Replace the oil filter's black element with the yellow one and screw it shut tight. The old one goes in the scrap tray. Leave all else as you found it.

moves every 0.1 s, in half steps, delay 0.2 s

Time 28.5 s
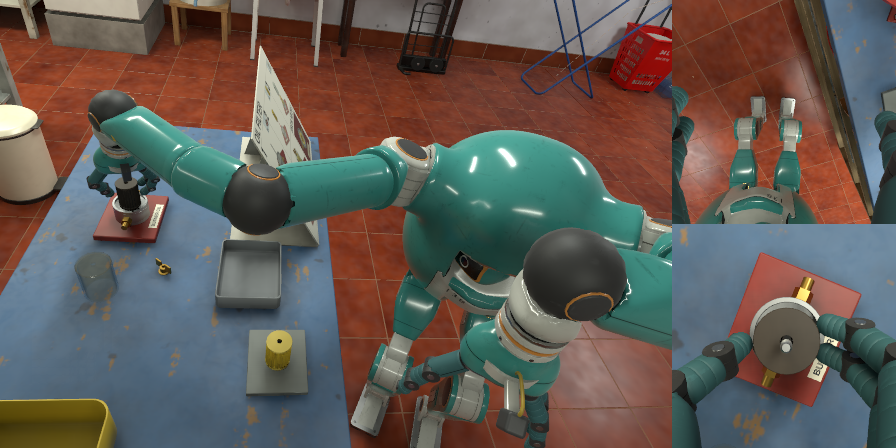C542 R418653430481593533587500549044t500469646i512530647m488530647e490598369 L558618313500600501405499532126t500575645i512426647m488426647e631580318

Rt500501500i500499500m500495500
Rt500503499i500497499m500498500
Rt500508498i500493498m500496499
Rt500514496i500490497m500492498
Rt500515496i500489497m500491497
R500496500i500488497m500490497
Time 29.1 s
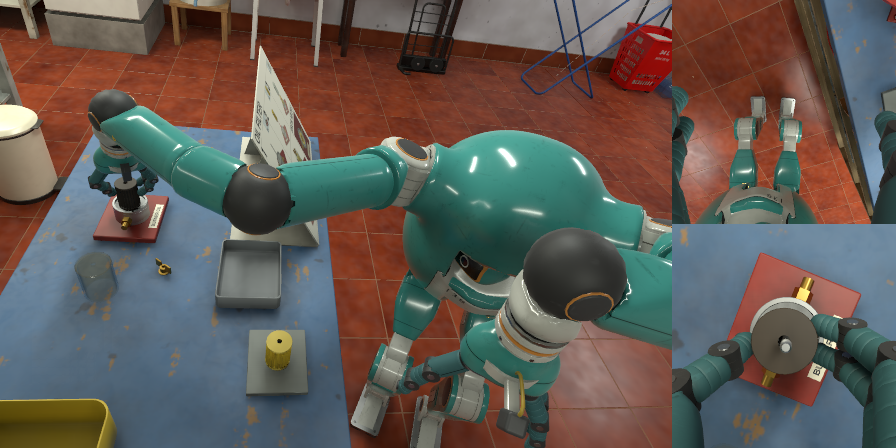C542 R418653430481593533587500549036t500473646i512526647m488525647e490598369 L558618313500600501405499532126t500575645i512426647m488426647e631580318

R500472500
R501444501
R501420501
R503408500
R506408497500502500500
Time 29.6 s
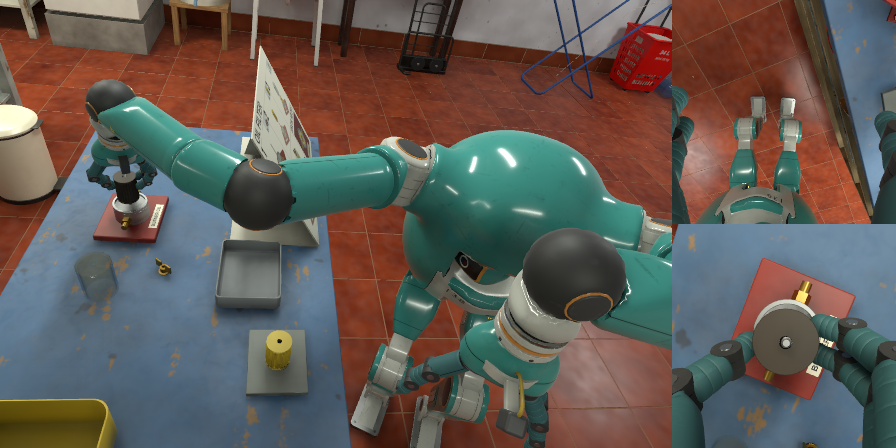C542 R418647430481593533587500549034t500474645i512526647m488525647e491596369 L558618313500600501405499532126t500575645i512426647m488426647e631580318

R516420493500508500500
R540458481500520500500
R566498465500532500500
R582524455500538500500
R589534454499542499500
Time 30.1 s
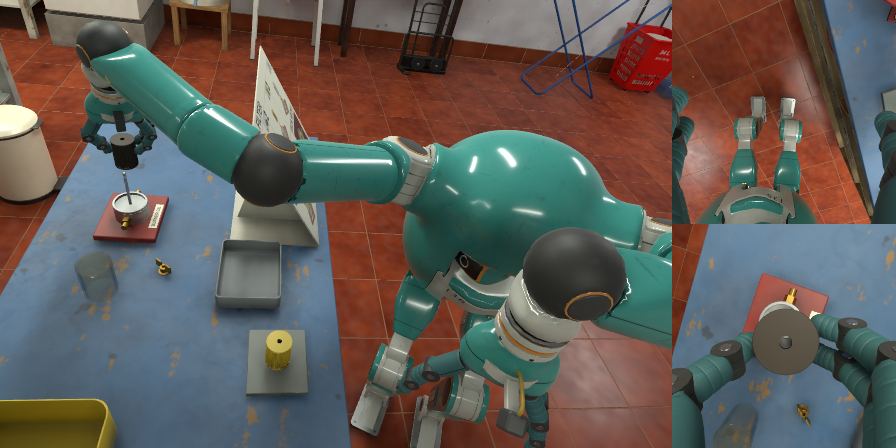C542 R422627428483593534590500543034t500474645i512526647m488525647e494588370 L558618313500600501405499532126t500575645i512426647m488426647e631580318

R594538454500544497500
R594538454500544497500e558540450
R593538452500544500500e560536456
R591538454500546500500e560540459
R591538454499546499500e559544466
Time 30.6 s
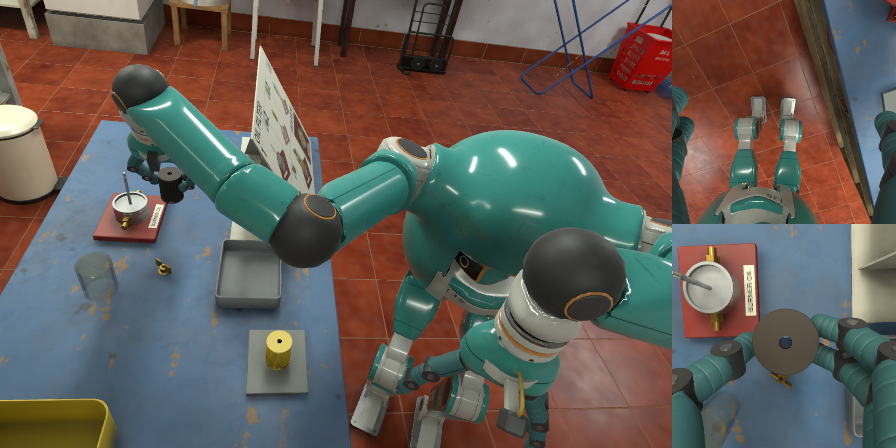C542 R444634417496593537599500510034t500474645i512526647m488525647e509598354 L558618313500600501405499532126t500575645i512426647m488426647e631580318

R591538454500544497500
R590536455500542497500
R584534458499540499500
R564526469499532499500e553512485
R543518478499522499500e538482494
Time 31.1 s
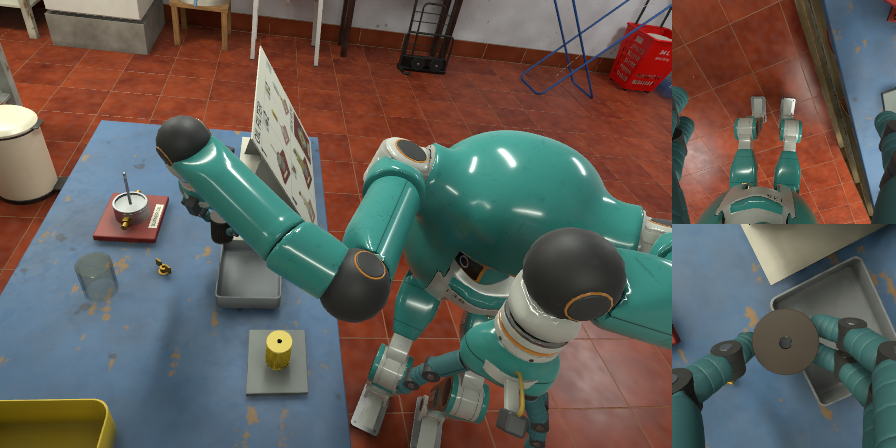C542 R472645404513593536594501465034t500474645i512526647m488525647e526610345 L558618313500600501405499532126t500575645i512426647m488426647e631580318

R520508489e520484498
R506502497e507494499
R500500500
hold
R500504500
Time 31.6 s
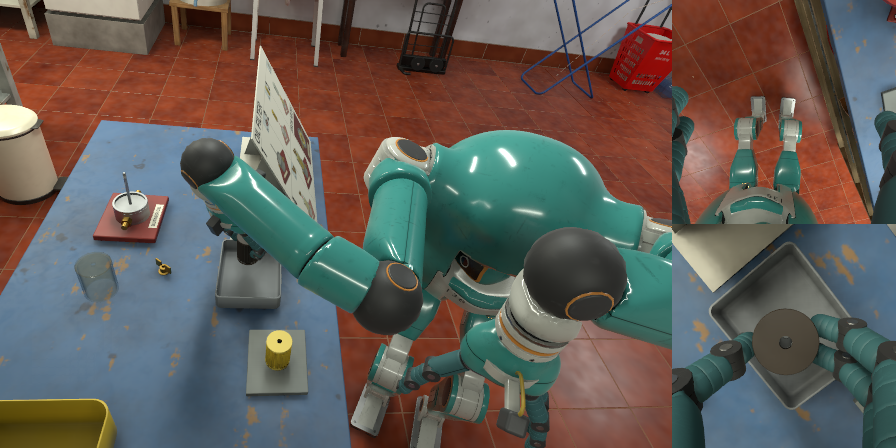C542 R483650399519593532586500450034t500474645i512526647m488525646e535610343 L558618313500600501405499532126t500575645i512426647m488426647e631580318

R500524503
R501548507
R503556506
R501554501
R500540500
